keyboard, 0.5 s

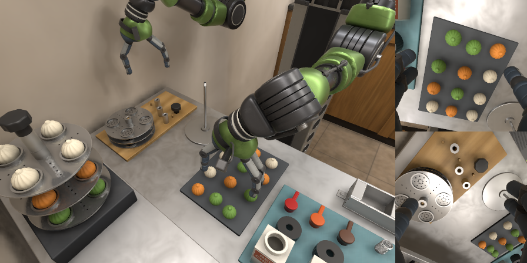R -172 356 677, 11 99 2, 97 -11 20, 106, tips 0 -62 146, 12 61 147, -12 61 147. L 57 433 298, -3 100 -6, -87 0 49, 106, tips 0 62 146, 12 -61 147, -12 -61 147. Base. Camera 575, -2 70 72, 100 3 0

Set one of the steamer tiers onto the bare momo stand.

R> a59 f68 s65 k12 l1 x39 thumb 0 17 0 index 0 -17 0 middle 0 -17 0 L> d5 f62 s17 i3 q19 l1 x39 thumb 0 -17 0 index 0 17 0 middle 0 17 0
